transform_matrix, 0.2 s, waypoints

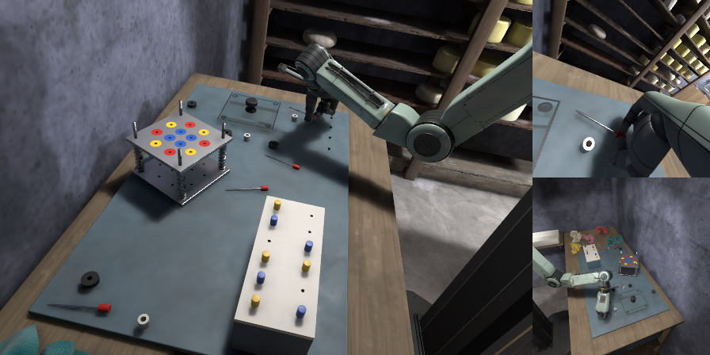R 491 -337 905, 0 0 -100, -51 -86 0, 1, tips 23 41 128, 25 68 131, 8 53 78, -14 51 69. Base. Camera 547 664 1493, 5 -75 -66, -98 -17 12
matrix: 0.859 -0.512 -0.004 0.491 -0.512 -0.859 0.000 -0.337 -0.004 0.002 -1.000 0.905; gripper: 0.001; thumb: 0.023 0.041 0.128; index: 0.025 0.068 0.131; middle: 0.008 0.053 0.078; ring: -0.014 0.051 0.069
base: 0.000 0.000 0.000

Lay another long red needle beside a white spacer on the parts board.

matrix: 0.860 -0.510 0.000 0.491 -0.510 -0.860 0.001 -0.337 0.000 -0.001 -1.000 0.895; gripper: 0.000; thumb: 0.023 0.044 0.126; index: 0.025 0.064 0.129; middle: 0.008 0.053 0.079; ring: -0.014 0.050 0.069
